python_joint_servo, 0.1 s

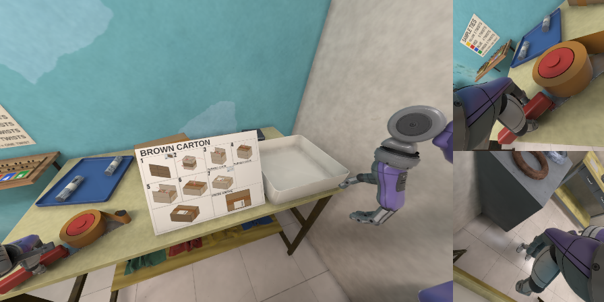R joints 50 96 -37 116 -74 93 13, 313 -398 194, 42 23 -88, -90 -6 -44, 60, tips 15 9 124, 21 84 125, 4 84 125, -13 85 121. L joints 77 85 -96 109 28 -55 84, 382 484 23, -10 15 -98, -85 -53 0, 17, tips 17 -27 124, 22 -58 126, 3 -58 125, -12 -57 121. Torso joints 499. Base. Camera 132 -16 547, 78 -15 -60, -19 -98 0
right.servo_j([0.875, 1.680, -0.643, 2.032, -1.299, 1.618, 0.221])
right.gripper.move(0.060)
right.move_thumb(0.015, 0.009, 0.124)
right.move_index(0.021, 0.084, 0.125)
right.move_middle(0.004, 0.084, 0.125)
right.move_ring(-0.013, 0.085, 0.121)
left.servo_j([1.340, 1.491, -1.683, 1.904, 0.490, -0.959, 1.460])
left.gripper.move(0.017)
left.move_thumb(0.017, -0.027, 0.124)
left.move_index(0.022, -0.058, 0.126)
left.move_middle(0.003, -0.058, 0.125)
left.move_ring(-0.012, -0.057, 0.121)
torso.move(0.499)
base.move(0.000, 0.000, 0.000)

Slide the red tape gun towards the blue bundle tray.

right.gripper.move(0.061)
right.move_thumb(0.015, 0.010, 0.124)
right.move_index(0.021, 0.085, 0.125)
left.servo_j([1.341, 1.506, -1.674, 1.800, 0.533, -0.742, 1.241])
left.gripper.move(0.002)
left.move_thumb(0.016, -0.047, 0.118)
left.move_index(0.020, -0.046, 0.121)
left.move_middle(0.004, -0.052, 0.122)
left.move_ring(-0.012, -0.056, 0.120)
